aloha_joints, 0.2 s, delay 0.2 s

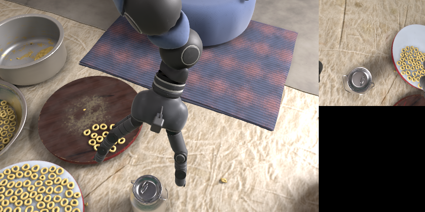R joints 44 45 -70 70 -43 -52 -145, 839 -543 320, 33 -44 -84, -59 -79 18, 152, tips 0 -90 177, 15 91 178, -15 91 178. Torso joints 490. Camera 1093 -593 882, -56 20 -81, 35 94 -1
[0.764, 0.780, -1.227, 1.219, -0.757, -0.912, -2.537, 1.00, 0.000, -0.090, 0.177, 0.015, 0.091, 0.178, -0.015, 0.091, 0.178, 0.490]

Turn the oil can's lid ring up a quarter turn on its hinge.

[0.767, 0.780, -1.221, 1.222, -0.774, -0.916, -2.530, 1.00, 0.000, -0.092, 0.177, 0.015, 0.090, 0.178, -0.015, 0.090, 0.178, 0.490]
